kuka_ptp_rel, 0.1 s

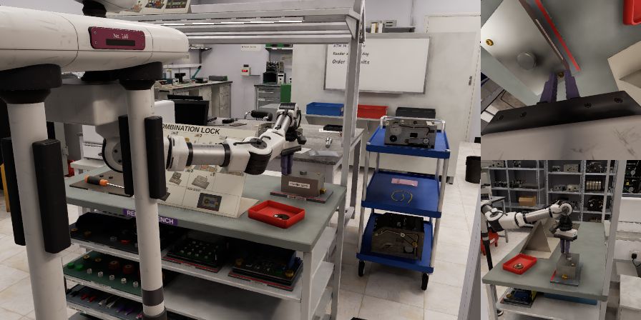R joints 50 80 -66 62 68 -106 119, 846 -247 94, 0 -1 -100, -92 38 0, 16. Torso joints 661. Base. Camera -567 -669 514, 89 38 -25, 40 -92 1

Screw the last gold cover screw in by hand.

PTP_REL {A1 0.50, A2 0.68, A3 -1.42, A4 0.25, A5 1.49, A6 0.90, A7 -12.25}
